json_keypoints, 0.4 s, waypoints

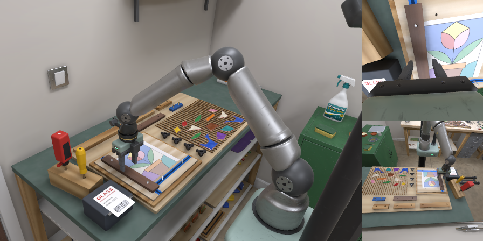R 567 150 80, 0 0 -100, -3 -100 0, 50. Base. Camera -19 711 762, 47 -72 -51, -80 -59 8
{"arm": {"points": [566.9, 150.2, 199.6, 568.4, 185.2, 79.6, 566.4, 114.9, 79.6]}, "base": [0.0, 0.0, 0.000]}

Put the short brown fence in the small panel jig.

{"arm": {"points": [656.4, 92.2, 215.4, 679.1, 118.7, 95.4, 634.0, 64.9, 95.5]}}
